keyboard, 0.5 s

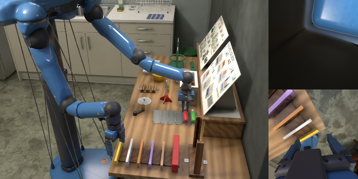R -121 947 1000, 0 100 0, -52 0 -86, 94. L 283 1037 1416, 0 100 0, 99 0 -12, 16. Base. Camera 1063, -2 53 85, 100 3 0

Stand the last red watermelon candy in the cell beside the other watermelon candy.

L> d1 f2 q1 x4
